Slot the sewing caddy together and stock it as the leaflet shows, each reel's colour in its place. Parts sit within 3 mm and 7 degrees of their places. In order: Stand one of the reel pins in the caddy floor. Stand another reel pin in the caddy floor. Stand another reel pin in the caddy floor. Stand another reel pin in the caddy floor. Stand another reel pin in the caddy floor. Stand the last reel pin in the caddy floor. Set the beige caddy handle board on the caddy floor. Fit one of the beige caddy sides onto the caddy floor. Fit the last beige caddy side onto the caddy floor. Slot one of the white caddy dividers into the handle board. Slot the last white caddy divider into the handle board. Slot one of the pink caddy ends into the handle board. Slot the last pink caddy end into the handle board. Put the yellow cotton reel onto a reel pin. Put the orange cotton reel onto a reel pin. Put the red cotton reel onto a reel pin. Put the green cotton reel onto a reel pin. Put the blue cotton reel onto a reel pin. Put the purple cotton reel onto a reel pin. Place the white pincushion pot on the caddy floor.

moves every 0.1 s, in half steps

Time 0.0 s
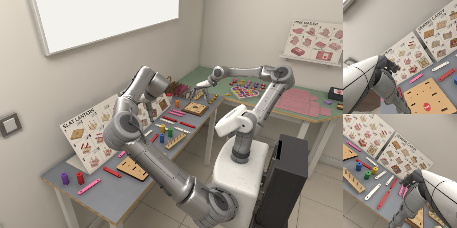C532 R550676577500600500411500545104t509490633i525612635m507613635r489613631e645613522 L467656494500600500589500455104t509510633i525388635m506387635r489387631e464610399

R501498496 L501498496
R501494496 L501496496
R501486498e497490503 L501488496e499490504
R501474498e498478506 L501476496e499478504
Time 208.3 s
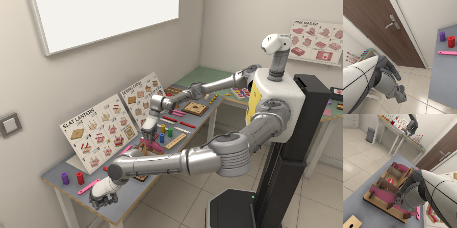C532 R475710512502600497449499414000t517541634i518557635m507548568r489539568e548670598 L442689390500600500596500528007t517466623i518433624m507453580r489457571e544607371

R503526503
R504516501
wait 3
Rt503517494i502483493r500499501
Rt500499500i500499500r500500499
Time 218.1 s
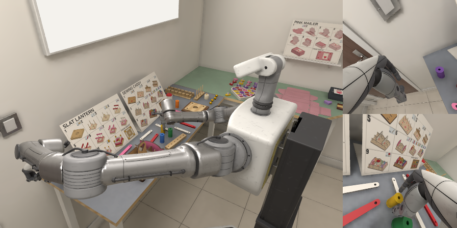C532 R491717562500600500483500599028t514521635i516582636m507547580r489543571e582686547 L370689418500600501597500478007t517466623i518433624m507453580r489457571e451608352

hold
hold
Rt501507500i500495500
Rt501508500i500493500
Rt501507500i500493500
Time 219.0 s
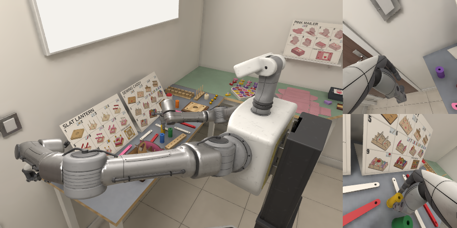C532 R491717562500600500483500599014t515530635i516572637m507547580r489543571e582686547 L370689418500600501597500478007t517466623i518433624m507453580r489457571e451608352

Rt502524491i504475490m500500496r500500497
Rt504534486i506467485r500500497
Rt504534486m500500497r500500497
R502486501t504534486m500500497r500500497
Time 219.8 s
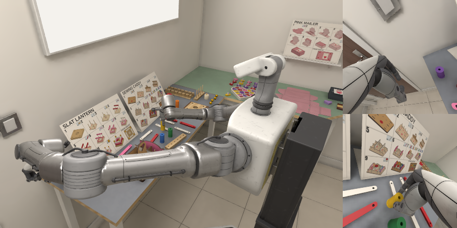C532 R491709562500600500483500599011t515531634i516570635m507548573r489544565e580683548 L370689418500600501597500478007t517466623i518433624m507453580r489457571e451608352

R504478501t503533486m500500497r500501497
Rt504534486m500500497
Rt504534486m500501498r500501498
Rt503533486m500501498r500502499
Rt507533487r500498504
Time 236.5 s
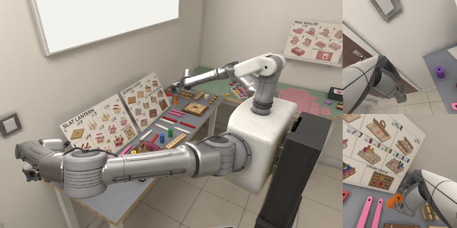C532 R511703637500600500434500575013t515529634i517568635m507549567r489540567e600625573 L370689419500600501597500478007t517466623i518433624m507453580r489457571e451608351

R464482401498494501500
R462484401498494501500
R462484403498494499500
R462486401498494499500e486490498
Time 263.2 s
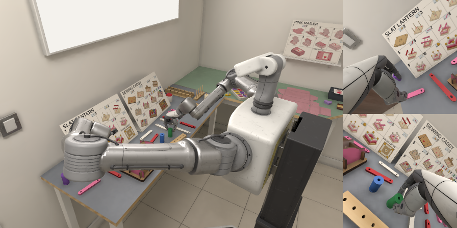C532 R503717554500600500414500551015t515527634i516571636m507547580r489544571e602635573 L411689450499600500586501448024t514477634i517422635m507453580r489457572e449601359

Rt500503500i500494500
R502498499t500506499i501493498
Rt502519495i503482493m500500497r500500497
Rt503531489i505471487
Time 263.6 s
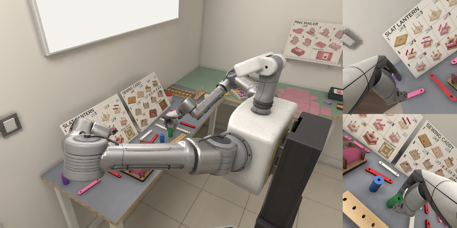C532 R503717554500600500414500551013t515528634i517568635m507547578r489544570e603635573 L411689450499600500586501448024t514477634i517422635m507453580r489457572e449601359

Rt503534487i505470486m500500496r500500497
R502486499t504534487i504469486m500500497r500500497
R502466499t504533488m500500497r500500497
R500452500t504533488m500500497r500500497e497464503
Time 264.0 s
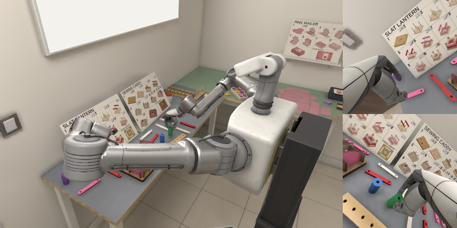C532 R503712553500600500414500551012t515529634i517568635m507547574r489544566e603633573 L411689450499600500586501448024t514477634i517422635m507453580r489457572e449601359

R502446501t504533487m500500497r500501497 Le498500506
R502456499t504534487m500500497r500501497
R502478499t504534487m500500497r500501497
Rt504533487m500500497
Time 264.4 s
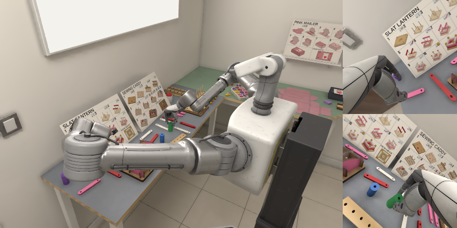C532 R503705553500600500414500551012t515529634i516568635m507547570r489545562e603626574 L411689450499600500586501448024t514477634i517422635m507453580r489457572e449601359

Rt504533487m500501497r500501498
Rt504533487
Rr500498504
Rr500498504
Rr500498504
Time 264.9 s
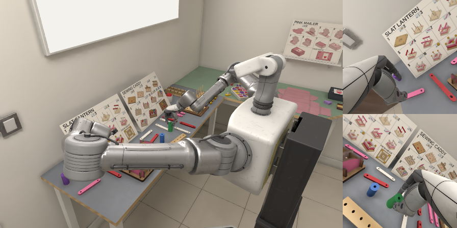C532 R503706553500600500414500551012t515530634i516568635m507548568r489544563e603626574 L411689450499600500586501448024t514477634i517422635m507453580r489457572e450601359

R502498501r500497503
hold
Rr500497502
hold
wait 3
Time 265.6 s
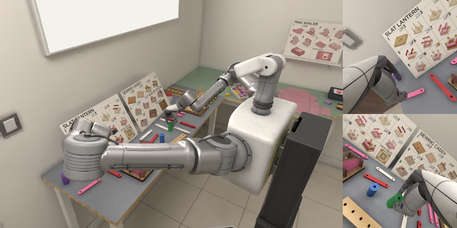C532 R503705554500600500414500551012t515530634i516568635m507548568r489539568e603626574 L411689450499600500586501448024t514477634i517422635m507453580r489457572e450601359

R492478490500490500500
R481458476500480500500
R466454456500474500500
R452458438498468499500
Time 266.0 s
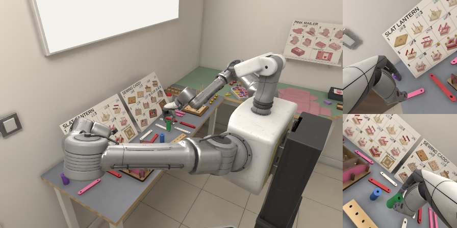C532 R498699549500600500408500540012t515530634i516568635m507548568r489539568e600622573 L411689450499600500586501448024t514477634i517422635m507453580r489457572e450601359

R442466429499464498500
R439472426501464498500
R439478424500464500500e423480479
R439484424499464502500
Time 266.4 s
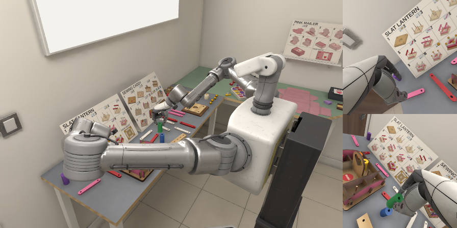C532 R485693533501600500401501514012t515530634i516568635m507548568r489539568e586618570 L411689450499600500586501448024t514477634i517422635m507453580r489457572e449601359

R439488424499464502500
R439494424498464499500
R439498426498464499500
R439502426500464500500e420488458
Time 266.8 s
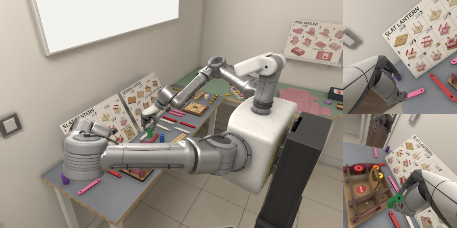C532 R471692516502600500401502486012t515530634i516568635m507548568r489539568e569615564 L411689450499600500586501448024t514477634i517422635m507453580r489457572e449601359

R443512427500466500500e418492451
R446520432499468502500e424502451
R463528453499474502500
R481530472499480502500
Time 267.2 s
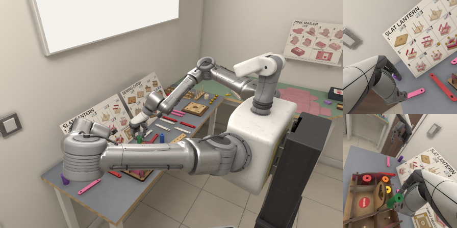C532 R460696503502600501406502465012t515530634i516568635m507548568r489539568e553615554 L411689450499600500586501448024t514477634i517422635m507453580r489457572e450601359

R494520490
R502506499
hold
hold
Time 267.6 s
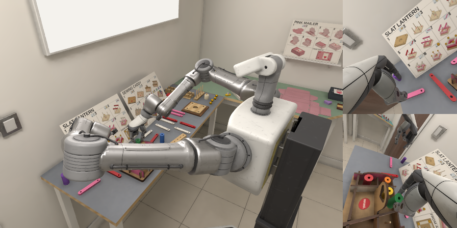C532 R458699501502600501409502459012t515530634i516568635m507548568r489539568e552616553 L411689450499600500585501448024t514477634i517422635m507453580r489457572e449601359

hold
hold
hold
R506500502500498500500
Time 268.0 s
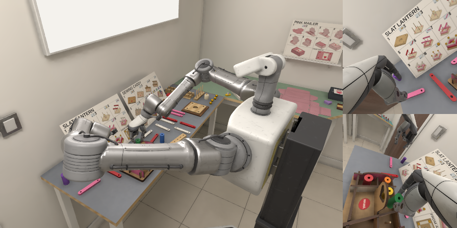C532 R458699501502600501409502459012t515530634i516568635m507548568r489539568e552617553 L411689450499600500586501448024t514477634i517422635m507453580r489457572e450601359

hold
hold
hold
R502506501
R500516500
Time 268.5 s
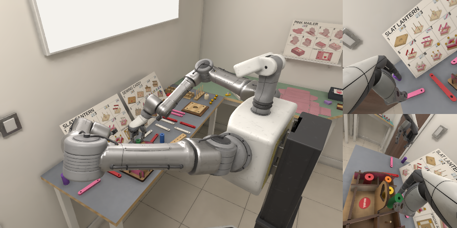C532 R458701501502600501409502459012t515530634i516568635m507548568r489539568e552617553 L411689450499600500586501448024t514477634i517422635m507453580r489457572e450601359

R502518499499498502500
R502512499
R504504501
R504500501
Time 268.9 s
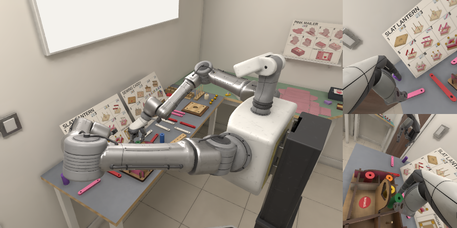C532 R458703501501600500409501458012t515530634i516568635m507548568r489539568e551620553 L411689450499600500586501448024t514477634i517422635m507453580r489457572e450601359

hold
hold
R502510499
R504522499
R504530501
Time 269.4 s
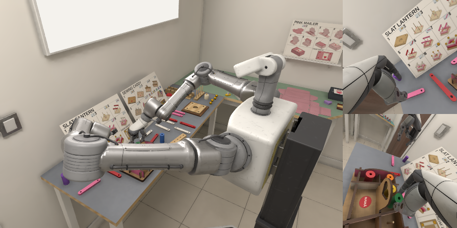C532 R458706501501600500409501458012t515530634i516568635m507548568r489539568e551622553 L411689450499600500586501448024t514477634i517422635m507453580r489457572e450601359

R502534501
R504532499
R504524499
hold
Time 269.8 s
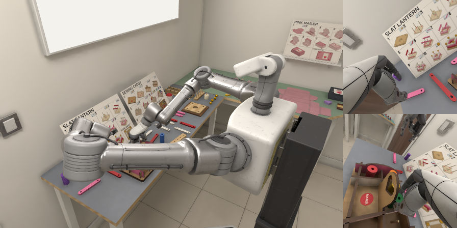C532 R458713501501600500409501458012t515530634i516568635m507548568r489539568e551628553 L411689450499600500586501448024t514477634i517422635m507453580r489457572e450601359

R502502501
R502500501
hold
Rt505525492i504476491r500498502
Rt501509498i501491498r500499501
Rt500499500i500501500r500501499
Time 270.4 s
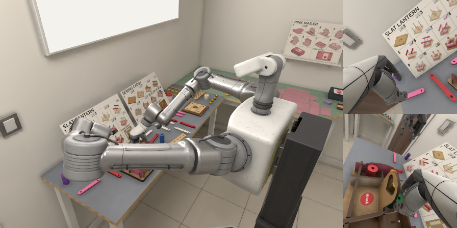C532 R458713501501600500409501458013t515529634i516568635m507548568r489538569e551628553 L411689450499600500586501448024t514477634i517422635m507453580r489457572e449601359

hold
hold
Rt500500499i500500499
Rt500498500i500502500
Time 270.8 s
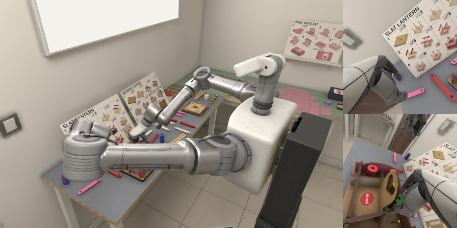C532 R458713501501600500409501458016t515527634i516571635m507548568r489540568e551628553 L411689450499600500586501448024t514477634i517422635m507453580r489457572e449601359

Rt499494500i500507500m500500502r500501501
Rt499493500i500509500m500499506r500502503
Rt499493500i500506500m500500506r500503503
Rm500500507
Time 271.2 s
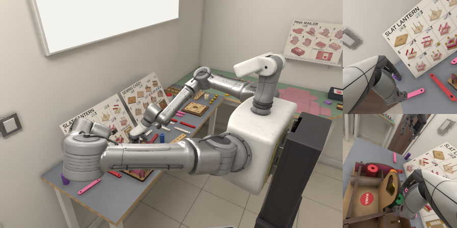C532 R458713501501600500409501458025t514522633i516579635m507547573r489542570e551628553 L411689450499600500586501448024t514477634i517422635m507453580r489457572e450601359

Rt499497501m499500506
Rm499499505r500501501
Rt500499501m500500502
Rm500500501
R504498501t500497500i500502500m500500501
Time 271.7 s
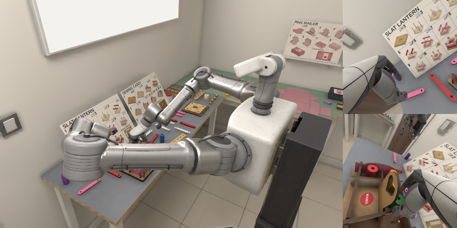C532 R458713501501600501409501458026t514521634i516579635m507547579r489543572e551628553 L411689450499600500586501448024t514477634i517422635m507453580r489457572e450601359

R504480501500502500500
R505462503500504500500t500497500
R515460514500512500500t500501500e513478512
R528470526499522502500e529494524
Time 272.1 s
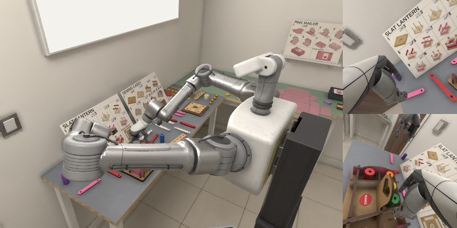C532 R459707503501600501407501464029t513518634i516581635m507547580r489543572e553624554 L411689450499600500586501448024t514477634i517422635m507453580r489457572e449601359

R537478539499530502500
R543484547500534500500t500501500
R545486549500534500500t500501500
R545490549500534500500
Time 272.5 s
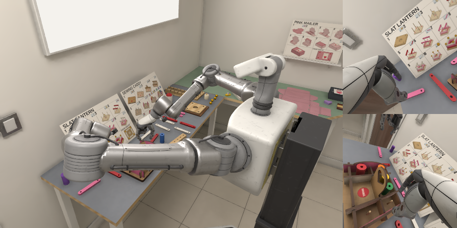C532 R468703513500600500401500489028t513520634i516581635m507547580r489543572e564627562 L411689450499600500585501448024t514477634i517422635m507453580r489457572e450601359

R545492549500534500500
R545494549500534500500
R544496551500534500500e539506517
R544496551500534500500e537502516
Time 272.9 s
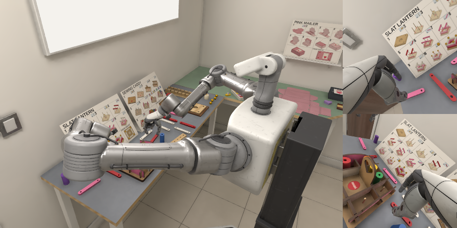C532 R477702524500600499401500515028t514520634i516581635m507547580r489543572e575629567 L411688450499600500585501448024t514477634i517422635m507453580r489457572e449601359

R545498549500534500500e536506514
R545502549501534498500e534510511
R543502549502534501500e534504511
R542510544502532501500e527512507
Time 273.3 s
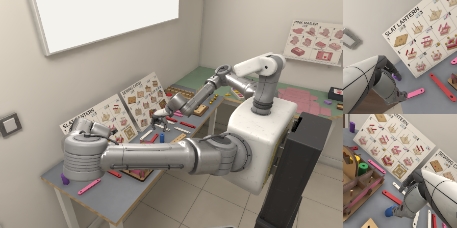C532 R487703535500600500408500540028t514520634i516581635m507547580r489543572e584630570 L411689450499600500586501448024t514477634i517422635m507453580r489457572e450601359

R531512533500526500500e521512506
R519514522500518500500e508514500
R512512509501510498500
hold
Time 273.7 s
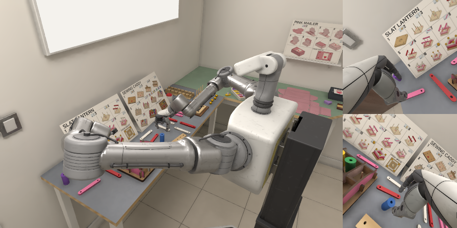C532 R490705539500600500414500551028t514520634i516581635m507547580r489543572e588632571 L411689450499600500585501448024t514477634i517422635m507453580r489457572e449600359

hold
hold
R502498501
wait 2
R500498500
hold
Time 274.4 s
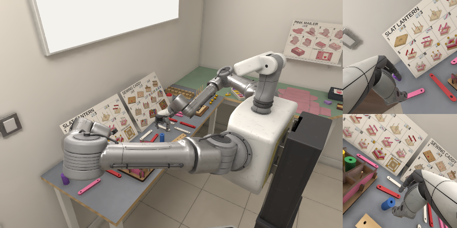C532 R490706539500600500414500550028t514520634i516581635m507547580r489543572e588632571 L411689450499600500586501448024t514477634i517422635m507453580r489457572e449600359

hold
hold
R502514499
R502530499
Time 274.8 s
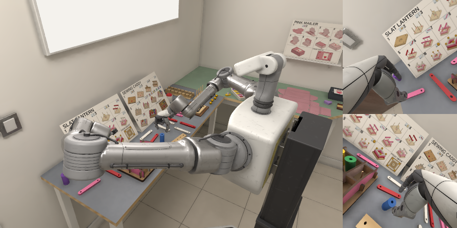C532 R490708539500600500414500550028t514520634i516581635m507547580r489543572e587633570 L411689450499600500586501448024t514477634i517422635m507453580r489457572e449600359

R502538499
R503536497
R503532497
R502526499
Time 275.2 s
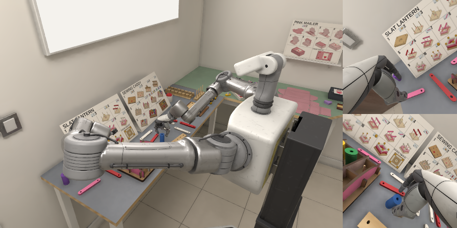C532 R490715539500600500414500550028t514520634i516581635m507547580r489543572e587639569 L411689450499600500586501448024t514477634i517422635m507453580r489457572e449600359

R502514501
hold
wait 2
Rt501504500i500497500
Rt501505500i500496500
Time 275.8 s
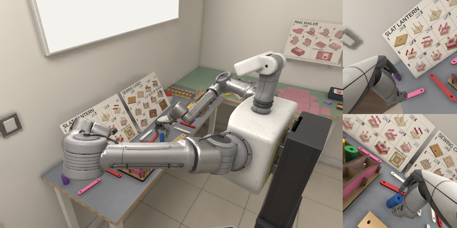C532 R490717539500600500414500550027t514521634i516581635m507547580r489543572e587641569 L411689450499600500586501448024t514477634i517422635m507453580r489457572e449600359

Rt501505500i500496500
Rt501504500i500496500
Rt501504500i500496500
Rt501504500i500496500
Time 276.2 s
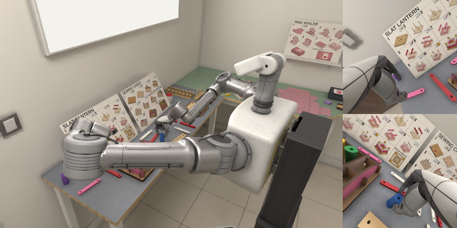C532 R490717539500600500414500550019t515526634i517576635m507547580r489543572e587641569 L411689450499600500586501448024t514477634i517422635m507453580r489457572e449600359

Rt501504500i500496500
Rt501504500i500496500
Rt501504500i500496500
Rt500505499i500494499
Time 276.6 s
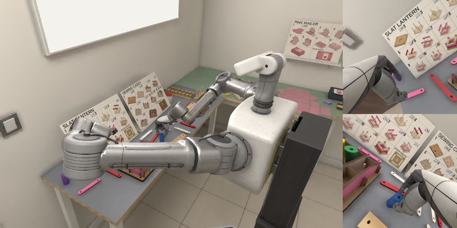C532 R490717539500600500414500550013t515530635i517573636m507547580r489543572e587641569 L411689450499600500586501448024t514477634i517422635m507453580r489457572e449600359

Rt501518494i502482494m500500497r500500497
Rt503529489i504471489
R502488499t503532487i505469487m500500496r500500497e497486503
R502468499t503533487i506468487m500500497r500500497
